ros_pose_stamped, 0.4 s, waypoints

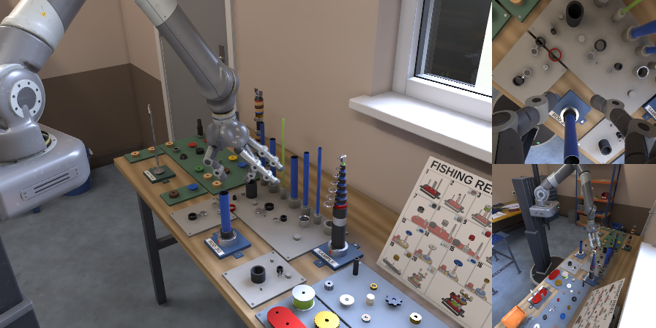R 551 -119 159, 13 -1 -99, 38 -92 6, 47, tips 0 -36 175, 30 124 157, 0 34 178, -30 123 159. Base. Camera -266 -850 763, 68 57 -46, 63 -78 -4
pose: {position: {x: 0.5511, y: -0.1192, z: 0.1585}, orientation: {x: 0.978, y: 0.196, z: 0.064, w: 0.016}}
gripper: {position: 0.0467}
thumb: {thumb_x: 0.0000, thumb_y: -0.0360, thumb_z: 0.1754}
index: {index_x: 0.0303, index_y: 0.1239, index_z: 0.1570}
middle: {middle_x: 0.0000, middle_y: 0.0340, middle_z: 0.1777}
ring: {ring_x: -0.0303, ring_y: 0.1230, ring_z: 0.1586}
base: {forward: 0.0000, left: 0.0000, turn_left: 0.000}

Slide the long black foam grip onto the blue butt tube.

pose: {position: {x: 0.6479, y: -0.0781, z: 0.1144}, orientation: {x: 0.989, y: -0.013, z: 0.144, w: 0.026}}
gripper: {position: 0.0469}
thumb: {thumb_x: 0.0000, thumb_y: -0.0362, thumb_z: 0.1753}
index: {index_x: 0.0303, index_y: 0.1248, index_z: 0.1571}
middle: {middle_x: 0.0000, middle_y: 0.0341, middle_z: 0.1777}
ring: {ring_x: -0.0303, ring_y: 0.1250, ring_z: 0.1569}
